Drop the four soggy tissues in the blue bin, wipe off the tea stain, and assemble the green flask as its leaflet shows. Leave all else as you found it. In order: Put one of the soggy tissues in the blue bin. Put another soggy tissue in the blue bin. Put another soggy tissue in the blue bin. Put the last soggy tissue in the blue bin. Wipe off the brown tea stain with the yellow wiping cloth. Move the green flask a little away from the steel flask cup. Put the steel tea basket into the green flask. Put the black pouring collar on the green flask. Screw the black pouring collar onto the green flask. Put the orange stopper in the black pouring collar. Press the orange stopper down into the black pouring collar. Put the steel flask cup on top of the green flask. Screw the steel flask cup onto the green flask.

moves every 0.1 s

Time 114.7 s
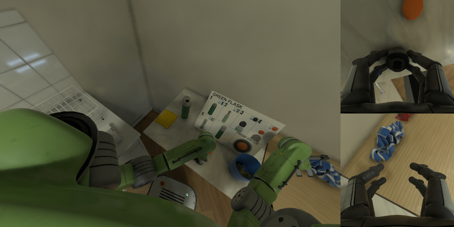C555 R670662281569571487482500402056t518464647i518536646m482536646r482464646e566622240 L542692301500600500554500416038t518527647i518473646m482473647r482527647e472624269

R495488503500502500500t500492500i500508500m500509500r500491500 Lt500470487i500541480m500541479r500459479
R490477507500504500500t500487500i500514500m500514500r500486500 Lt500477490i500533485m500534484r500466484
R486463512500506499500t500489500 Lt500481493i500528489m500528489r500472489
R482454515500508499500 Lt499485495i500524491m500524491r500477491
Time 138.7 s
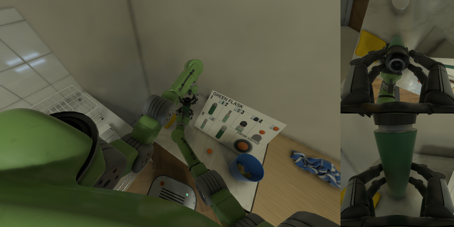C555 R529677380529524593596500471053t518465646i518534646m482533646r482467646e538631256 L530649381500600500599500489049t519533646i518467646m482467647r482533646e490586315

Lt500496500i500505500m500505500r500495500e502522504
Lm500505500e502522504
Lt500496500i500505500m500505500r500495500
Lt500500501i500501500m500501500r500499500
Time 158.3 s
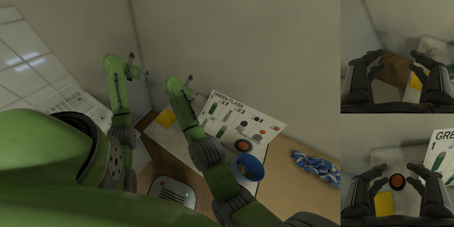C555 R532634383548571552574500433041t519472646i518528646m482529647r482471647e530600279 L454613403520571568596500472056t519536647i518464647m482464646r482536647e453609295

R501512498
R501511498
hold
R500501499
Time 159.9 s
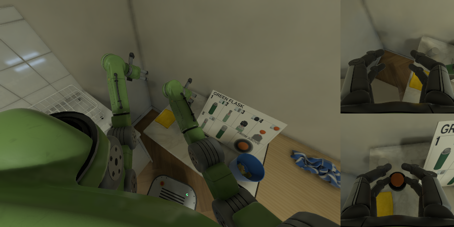C555 R532638383548571552574500433023t518480646i518519646m482522647r482477647e531602278 L454613403520571568596500472056t519536647i518464647m482464646r482536647e453609295

hold
Rm500499500
Rr500502499
R501497499
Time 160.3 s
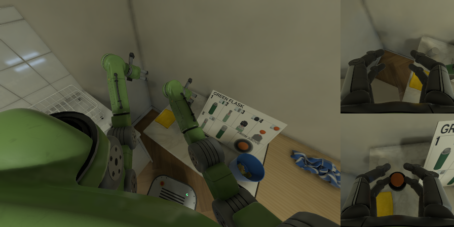C555 R532638383548571552574500433027t518479647i518521646m482523647r482477647e531602278 L454613403520571568596500472056t519536647i518464647m482464646r482536647e453609295

R501494499m500498500r500503499
R501492499
hold
Rm500497499
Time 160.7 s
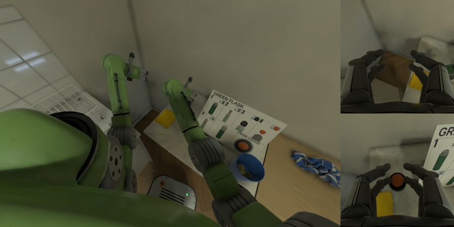C555 R532636383548571552574500433027t518479647i518521646m482523647r482477647e531601278 L454613403520571568596500472056t519536647i518464647m482464646r482536647e453609295

hold
Rr500503500
Rr500504500
Rt500494500i500506500m500503499r500498500 L505502499501501500500t500505500i500495500m500495500r500505500
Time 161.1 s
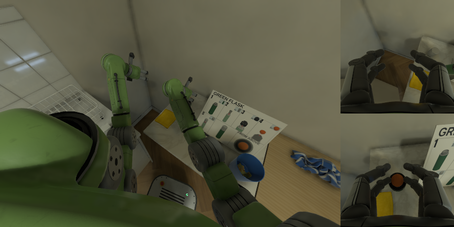C555 R532636383548571552574500433027t518479647i518521646m482522647r482477647e531601279 L454613403520571568596500472056t519536647i518464647m482464646r482536647e453609295

Rt500491500i500509500m500507499r500493499 L514508501501504500500t500511500i500489500m500489500r500511500
R501494498i500507500m500508499r500492499 L526516504501507500500
R501485498 L536522507501509499500
R501478498m500502500r500498500 L543526508502511499500
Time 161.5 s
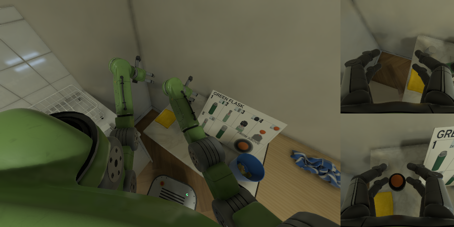C555 R533634383548571552574500433043t518470647i518529646m482530646r482470646e531600279 L464619405526570566593500464077t519546647i518454647m482454647r482546647e455612295

R500477499 L545528508502512499500
R504483494500498500500t500494500i500506500m500505501r500494500 L546529508502512499500
R510492484500495500500 L546529509502512498500
R519500472500492500500i500505500m500505500 L547528508502511498500
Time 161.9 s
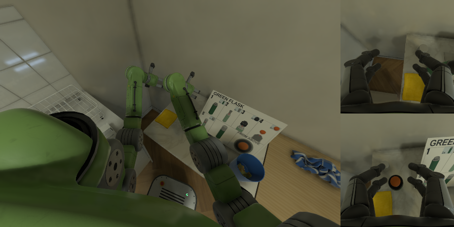C555 R534627380546571554576500435052t518466647i518533646m482533647r482466646e532599275 L483632409538568562586499448078t519547647i518453647m482453646r482547647e459616297

R526503462500488500500 L547528507502510499500
R531506455500486500500 L547528508502509499500
R533510453500485500500 L546528508502508499500
R532515454499485499500 L546528509502508499500
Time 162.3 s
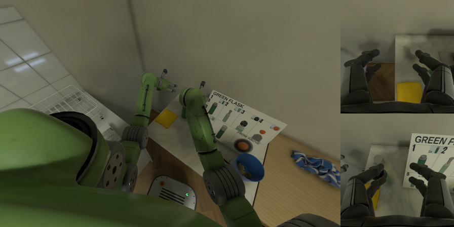C555 R545629364534570562587501451055t518464647i518535646m482536646r482464646e543608254 L502644413547567558578499437078t519547647i518453647m482453646r482547647e463618302

R531519455499485499500 L546529509502507499500
R529522457499486500500 L546529510502506499500
R527524460500487500500 L545529509501506499500
R523522466500489500500 L544528509501505499500
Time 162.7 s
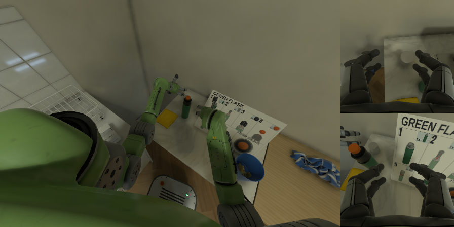C555 R556638347521571568596500471055t518464647i518535646m482536646r482464646e550614231 L521656417553565554571499430078t519547647i518453647m482453646r482547647e469618308

R517518475500492500500 L543527508501505499500
R510511485500496500500 L537523507501504499500
R504505493 L526516505501503500500
L515509503
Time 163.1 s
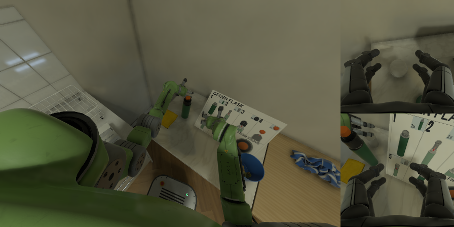C555 R561643340515571569598500478055t518464647i518535646m482536646r482464646e550615221 L536666420557565551567500426078t519547647i518453647m482453646r482547647e476616316

L506503500
hold
hold
hold
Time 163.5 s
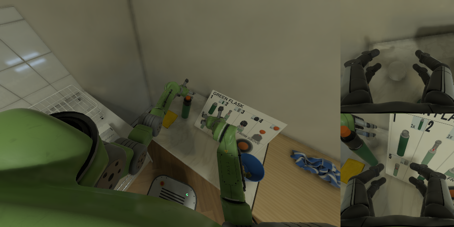C555 R561643340515571569598500478055t518464647i518535646m482536646r482464646e550615221 L538667421557565551567500426078t519547647i518453647m482453646r482547647e477616316

hold
hold
R500500500 L500500500
hold
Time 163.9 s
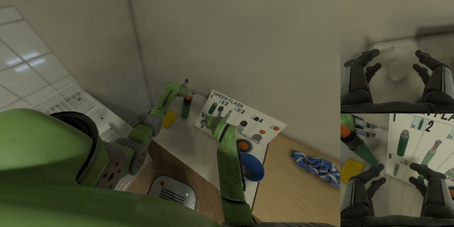C555 R561643340515571569598500478055t518464647i518535646m482536646r482464646e550615222 L538667421557565551567500426078t519547647i518453647m482453646r482547647e477616316

hold
hold
L499506498
L499515498
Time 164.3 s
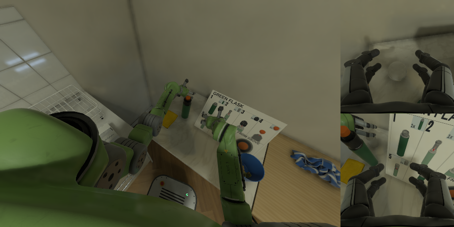C555 R561643341516571569598500478055t518464647i518535646m482536646r482464646e550615222 L538668421557565551567500426078t519547647i518453647m482453646r482547647e477616317

L498520497
L499519498t500497500i500502500m500503500r500498500
L499518498t500492500i500508500m500509500r500492500
L499514498t500488500i500511500m500512500r500489500
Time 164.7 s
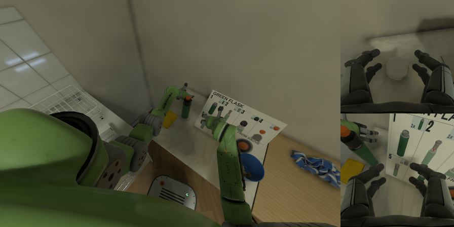C555 R561643340516571569598500478055t518464647i518535646m482536646r482464646e550615222 L538676420557565551567500426072t519543647i518456647m482456646r482544647e477618317

L499508498t500494500i500506500m500506500r500493500
Lt500491498i500513498m500514498r500487498
Lt500479495i500531492m500531492r500469492
Lt500468489i500544482m500545482r500455482
